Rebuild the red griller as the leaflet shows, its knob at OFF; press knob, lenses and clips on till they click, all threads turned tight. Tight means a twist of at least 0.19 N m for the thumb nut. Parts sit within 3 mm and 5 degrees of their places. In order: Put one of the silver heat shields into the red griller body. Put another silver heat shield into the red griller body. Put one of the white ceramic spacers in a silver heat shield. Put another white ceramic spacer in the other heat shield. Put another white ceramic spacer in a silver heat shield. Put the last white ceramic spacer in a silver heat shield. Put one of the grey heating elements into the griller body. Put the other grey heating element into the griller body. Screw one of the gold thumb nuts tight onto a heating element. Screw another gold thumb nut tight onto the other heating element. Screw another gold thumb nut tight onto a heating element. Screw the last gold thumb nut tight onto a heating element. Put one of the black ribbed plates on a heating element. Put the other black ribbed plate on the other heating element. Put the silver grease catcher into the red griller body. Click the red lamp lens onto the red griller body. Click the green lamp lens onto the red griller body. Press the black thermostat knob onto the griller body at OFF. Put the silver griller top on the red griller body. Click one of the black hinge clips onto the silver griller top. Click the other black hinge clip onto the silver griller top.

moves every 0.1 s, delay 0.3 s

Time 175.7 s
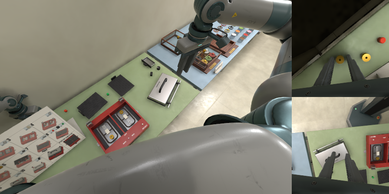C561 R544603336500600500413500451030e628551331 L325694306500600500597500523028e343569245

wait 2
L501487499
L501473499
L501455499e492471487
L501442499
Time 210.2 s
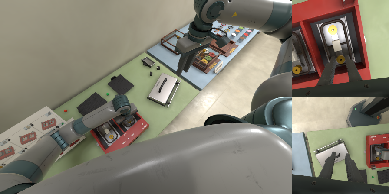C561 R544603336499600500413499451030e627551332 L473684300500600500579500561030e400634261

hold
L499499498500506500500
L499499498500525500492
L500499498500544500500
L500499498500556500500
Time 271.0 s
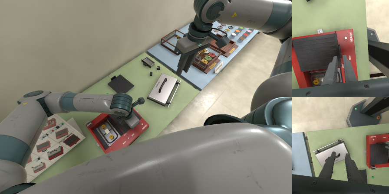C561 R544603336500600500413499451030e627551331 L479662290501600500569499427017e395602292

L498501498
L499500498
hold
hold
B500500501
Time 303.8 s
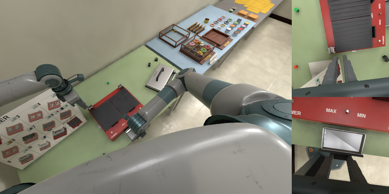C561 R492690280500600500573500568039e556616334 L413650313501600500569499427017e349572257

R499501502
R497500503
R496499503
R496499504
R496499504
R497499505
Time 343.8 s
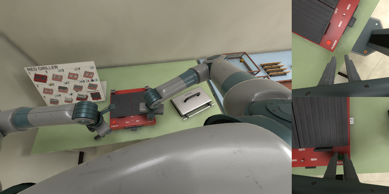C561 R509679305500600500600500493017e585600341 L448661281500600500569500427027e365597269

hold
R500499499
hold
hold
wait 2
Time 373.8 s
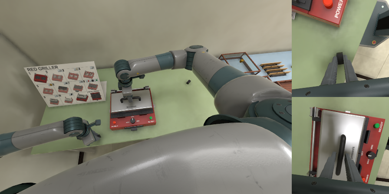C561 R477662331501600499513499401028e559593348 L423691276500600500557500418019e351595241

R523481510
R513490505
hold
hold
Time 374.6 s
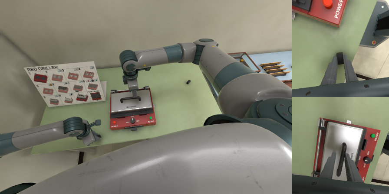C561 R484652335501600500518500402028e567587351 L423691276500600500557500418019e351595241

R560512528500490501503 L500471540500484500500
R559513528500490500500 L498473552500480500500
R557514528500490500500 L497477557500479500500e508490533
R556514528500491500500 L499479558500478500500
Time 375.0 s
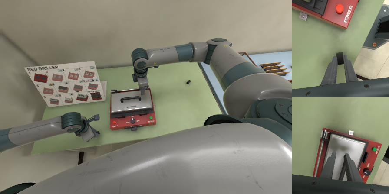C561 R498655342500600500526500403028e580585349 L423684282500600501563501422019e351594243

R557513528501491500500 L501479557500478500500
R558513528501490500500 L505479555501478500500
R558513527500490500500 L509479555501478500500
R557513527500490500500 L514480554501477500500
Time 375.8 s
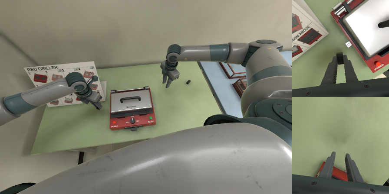C561 R539666363500600499549500413031e615578336 L425669323500600500595500468019e359590266

R556513527501490500500 L528483547500479500500
R556513527500490500500 L525492541501482500500
R556512527500490499500 L520502532501485500500
R553513526501491499500 L511510519501491500500
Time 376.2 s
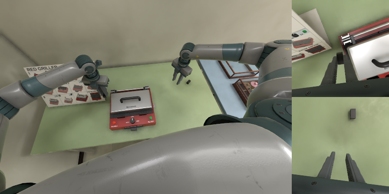C561 R560671373500600500560500420034e625574329 L434661342500600500600500495019e371588281

R549514524501492499500 L505512509501496500500
R540517520501493500500 L500509502
R531520514501494500500 L500504499
R519520508
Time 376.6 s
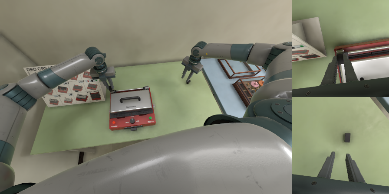C561 R580676383500600500569500428034e630572324 L441662353500600500599500512019e381589291

R509516504
R503510501
hold
hold
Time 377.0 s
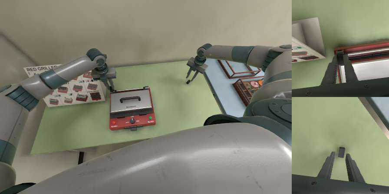C561 R590683388499600500573500432034e630575324 L441664353500600500599500512019e382591291

hold
hold
hold
L499500498500499500500
hold
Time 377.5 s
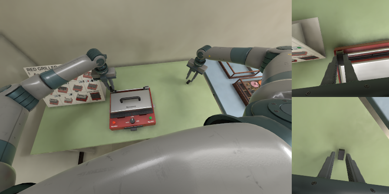C561 R591686389500600500574500432034e629576324 L441664353500600500599500512019e382591291

L499501497
R499498498 L500502497
L500504497
L500505498
L499505498
L499505498
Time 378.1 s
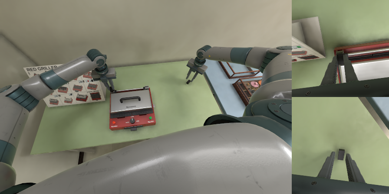C561 R591686389500600500574500432034e629576324 L441665353500600500599500513019e382591290

L499505498
L499505499
L500505499
L500506499
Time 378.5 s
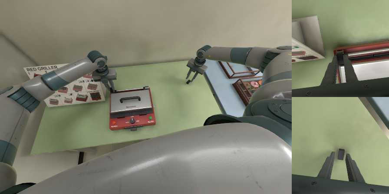C561 R591686389500600500574500432034e629576324 L441667353500600500599500513019e383592290

L500507499
L499500499
L499499499
hold
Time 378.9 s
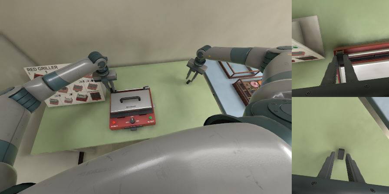C561 R591685389500600500574501432034e629576324 L441668353499600501599501513019e383593291

hold
hold
hold
hold
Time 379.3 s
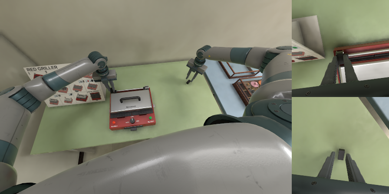C561 R591686389500600500574500432034e629576324 L441668353500600500599500513019e383593290

L498500498
hold
L497501498
L497502498
L497502498
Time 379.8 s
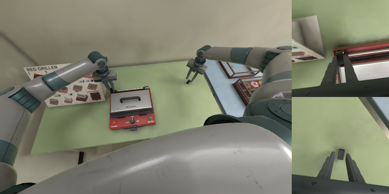C561 R591686389500600500574500432034e629576324 L441668353500600500599500513019e383593290

hold
hold
hold
hold
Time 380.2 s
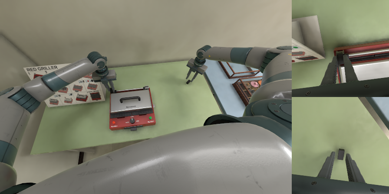C561 R591686389500600500574501432034e629576324 L440668353500600500599500513019e382593290

L499502499
L500502499
L501502499
L502502499
L503502499
L504502499
hold
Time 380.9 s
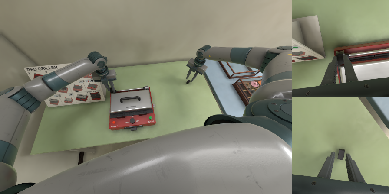C561 R591686389500600500574500432034e629576324 L440668353500600500599500513019e383593290

L503502499
hold
L502500499
hold
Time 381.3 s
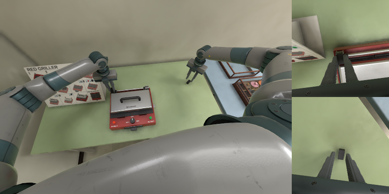C561 R591686389500600500574500432034e629576324 L441668353499600500599501513019e384593291

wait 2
L502500499
L501502499
L501503499
L500504499
L500503499
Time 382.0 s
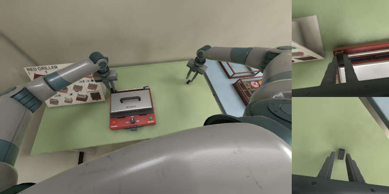C561 R591685389500600500574500432034e629576324 L442669353499600500599501513019e384593291

L500502499
hold
hold
L500501499
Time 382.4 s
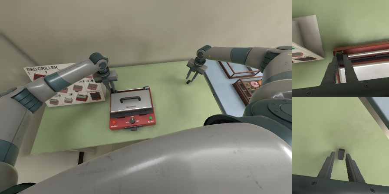C561 R591686389500600500574500432034e629576324 L441670353499600500599501513019e384594290

L500503499
L500504499
L500506499
L500508499
L500509499
L500509499
hold
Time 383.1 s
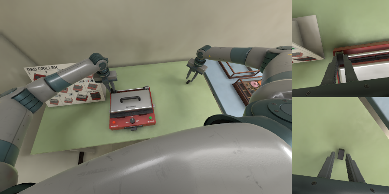C561 R591686389500600500574501432034e629576325 L441671353499600500599501513019e384594291

hold
L500507499
L501506499
L501503499
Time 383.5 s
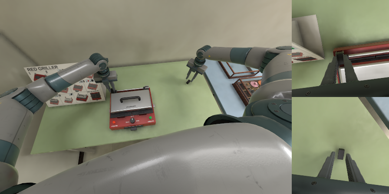C561 R591686389500600500574501432034e629576325 L441671354499600500599501513019e384594291

L501500499
L501498499
L501497499
hold
L501496499
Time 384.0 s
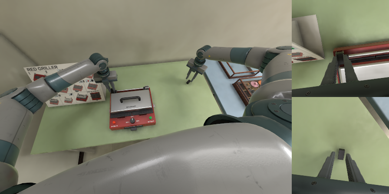C561 R591686389500600500574500432034e629576324 L441671353499600500599501513019e384594290

hold
hold
L500499498
hold
hold
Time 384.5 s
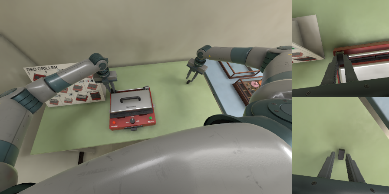C561 R591685389500600500574500432034e630576324 L441670352500600500599500513019e384594289

hold
L499499499
hold
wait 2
R500504497 L500499498500500500510
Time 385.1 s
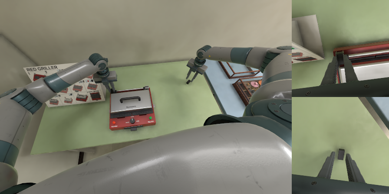C561 R591686389500600500574500432034e629576324 L441671353500600500599500513019e384594289

R500509495500501500500
R500512495
R499511496 L499497499
L498489497
R499502499500500500466 L495479492
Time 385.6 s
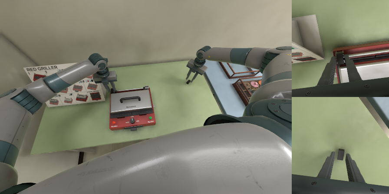C561 R591687388500600500573500432034e629577324 L441671352500600500599500513029e383595289

R499499499 L486471480
L477470467
R499498498 L469474457
L467479455
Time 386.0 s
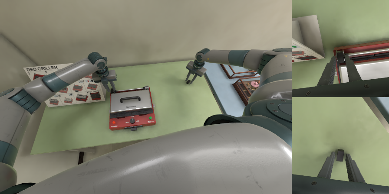C561 R591690388500600500573500432032e628578324 L440667352500600500599500513029e382593289

L476487467
hold
hold
L500500499
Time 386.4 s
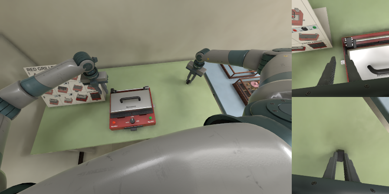C561 R591690388500600500573500432019e628578324 L431658339500600501599500513029e369589279

hold
R499497498 L497498495
R495489497501499499500 L486493480
R488480495500497499500 L474488464e473489471
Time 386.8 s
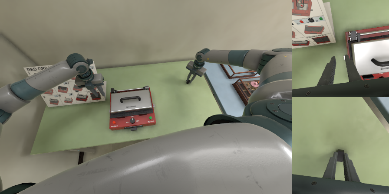C561 R591690388500600500573500432019e628579324 L428656335500600500599500513029e366589276

R472474491500492500500 L466484453
R458473486500488500500 L464484451
R446477483500485500500 L470486458
R441480481500484500500 L478490468
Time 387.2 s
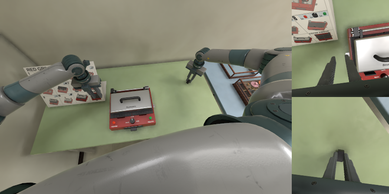C562 R589688387500600500574500433019e629577324 L424654329500600500599500513029e361587271

R439483481499483500500 L488494482
R440484482499482500500 L495497492
R440484481499482500500e473502521
R439484481500482500500e471501522
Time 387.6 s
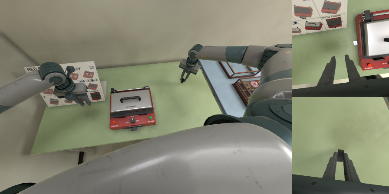C561 R573679383500600501584500446019e627576327 L414649315500600501599500513029e351582257

R438483480500483500500
R439483480500483500500
R439483480500483500500
R439483481500482500500
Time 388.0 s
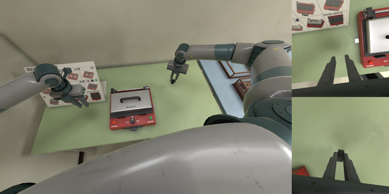C561 R550674376500600500594500466019e618576334 L412649313500600500599500513029e350581254

R440484481499483500500
R442485481499483500500
R446488483500485501500
R453493485500486501500
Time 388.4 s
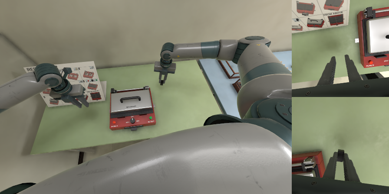C561 R528668369501600501599499488019e605578342 L412649313500600500599500513029e350581255

R467499489500490501500
R481504493
R493504496500498500500
R498502498
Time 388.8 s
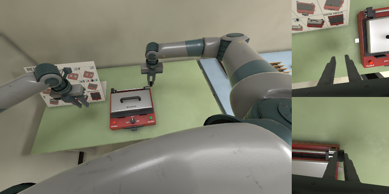C561 R508664363500600500600500508019e590579348 L412649313500600500599500513029e350581255

hold
hold
hold
hold
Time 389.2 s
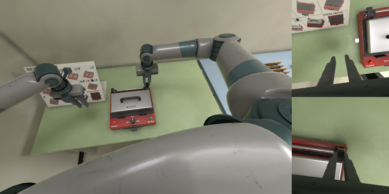C561 R503665362500600500599500513019e585580349 L412649313500600500599500513029e350581255

hold
R502500499
hold
hold
R501499499
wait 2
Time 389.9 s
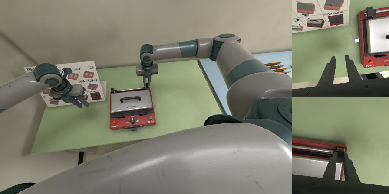C561 R503665362500600500599500513019e586580349 L412649313500600500599500513029e350581255

R501499499
R501500499
R501501498
R501503498
R501504498
R501505498
R501505498
R501505499
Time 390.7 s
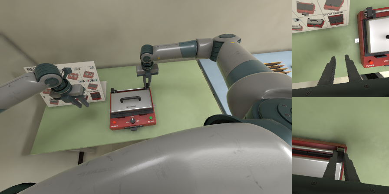C561 R504666361500600500599500513019e586581349 L412649313500600500599500513029e350581255

R501505499
R501505499
R501505499
R501506499
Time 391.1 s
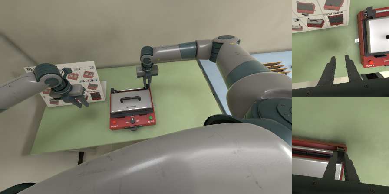C561 R504668361501600500599499513019e586582349 L412649313500600500599500513029e350581255

R501500500
hold
hold
hold
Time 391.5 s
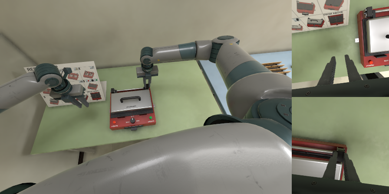C561 R504668362501600501599499513019e585582349 L412649313500600500599500513029e350582255

hold
hold
R501500499
R500500499
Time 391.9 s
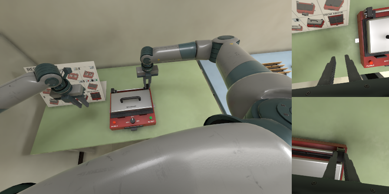C561 R504668361501600500599499513019e586582349 L412649313500600500599500513029e350581255

R499501499
hold
R498502498
hold
hold
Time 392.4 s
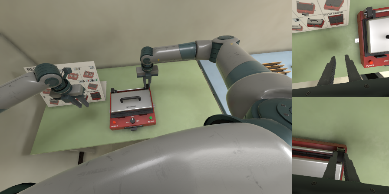C561 R504668361501600500599499513019e585582349 L412649313500600500599500513029e350581255

hold
R499499499
R499500499
R500501499
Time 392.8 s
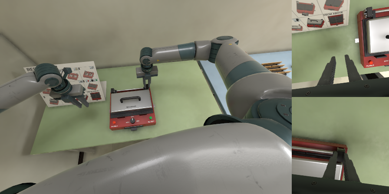C561 R503669361501600500599499513019e585582349 L412649313500600500599500513029e350581255

R500503499
R501503499
hold
hold
hold
